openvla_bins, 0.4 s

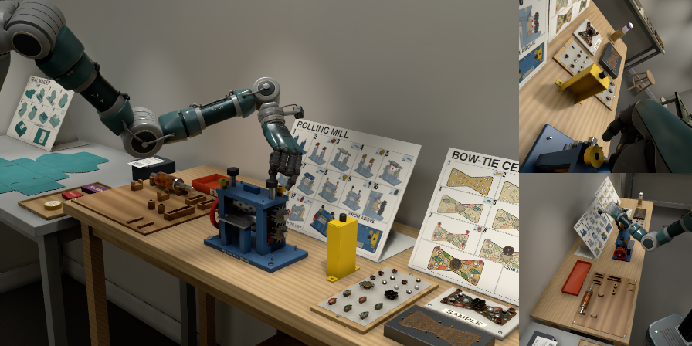R 52 21 1541, -20 97 12, 60 22 -77, 26, tips 15 19 124, 15 75 125, 7 44 74, -9 39 64, -22 40 58. Base. Camera 648, 0 -96 -29

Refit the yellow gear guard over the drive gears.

135 103 126 128 128 128 67 128 128 128 128 128 128 128 128 128 127 129 129 128 127 129 128 128 128
